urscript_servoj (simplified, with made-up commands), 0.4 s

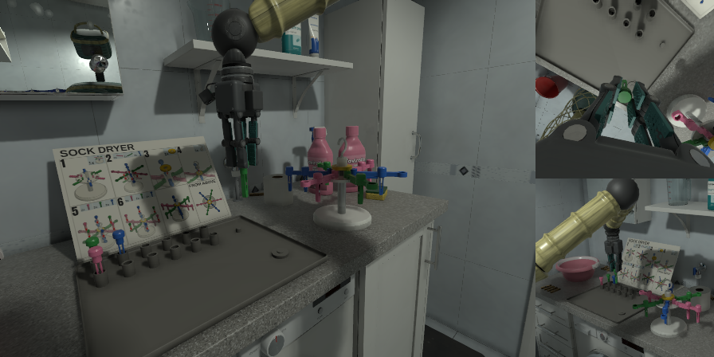R joints 128 28 46 101 120 63 42, 758 -108 235, 2 0 -100, 20 -98 0, 21. Torso joints 754. Base. Camera 326 224 307, 71 -67 -22, -69 -72 -5
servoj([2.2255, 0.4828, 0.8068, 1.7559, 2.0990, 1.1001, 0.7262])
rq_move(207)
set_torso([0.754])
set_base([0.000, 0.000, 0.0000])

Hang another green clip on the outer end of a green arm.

servoj([2.3317, 0.7010, 0.7783, 1.9303, 2.0309, 1.1766, 0.4487])
rq_move(254)
set_base([0.000, 0.000, -0.0001])
